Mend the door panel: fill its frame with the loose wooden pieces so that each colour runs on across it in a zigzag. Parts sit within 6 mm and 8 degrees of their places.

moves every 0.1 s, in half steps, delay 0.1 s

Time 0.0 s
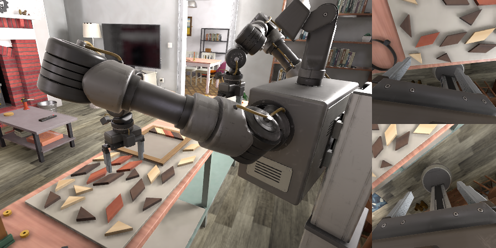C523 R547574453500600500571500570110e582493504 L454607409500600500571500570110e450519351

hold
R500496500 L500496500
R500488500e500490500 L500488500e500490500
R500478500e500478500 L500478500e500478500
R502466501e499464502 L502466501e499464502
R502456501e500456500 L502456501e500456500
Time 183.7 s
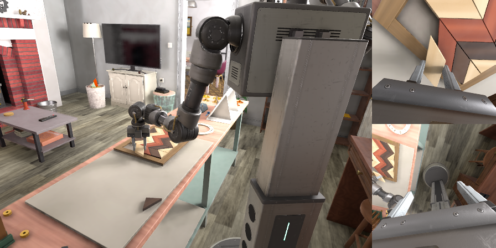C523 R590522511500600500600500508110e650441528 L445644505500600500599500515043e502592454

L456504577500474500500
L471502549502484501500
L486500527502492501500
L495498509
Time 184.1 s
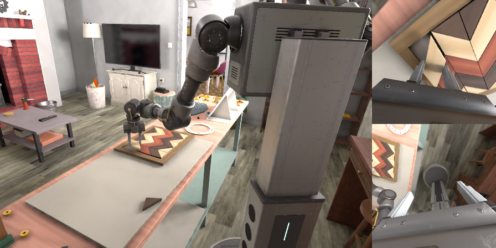C523 R590522511500600500600500508110e650441528 L437645519501600500595499531043e495586472

L499498502499498502500
hold
hold
L500500500
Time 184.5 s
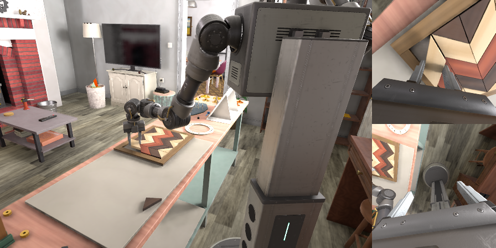C523 R590522511500600500600500508110e650441528 L437645520500600500595500532043e494585473

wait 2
L500502500
L500506500e500496511
L500510500
L500512500
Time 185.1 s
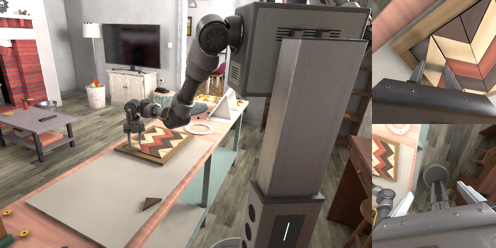C523 R590522511500600500600500508110e650441528 L436646520500600500595500532043e494585474

L500512500
L503510499
L503506499
hold
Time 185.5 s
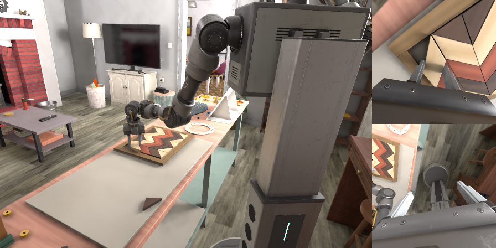C523 R590522511500600500600500508110e650441528 L437648520500600500595500532043e495585476

L502502501
L502500501500500500513
hold
hold
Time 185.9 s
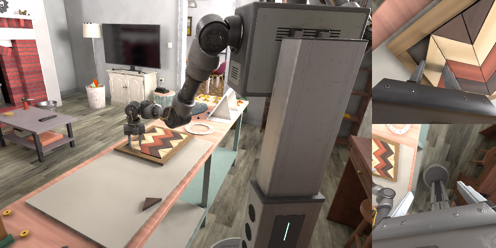C523 R590522511500600500600500508110e650441528 L437649520500600500595500532049e496585476

hold
hold
L500496500
L501490498
L501482496
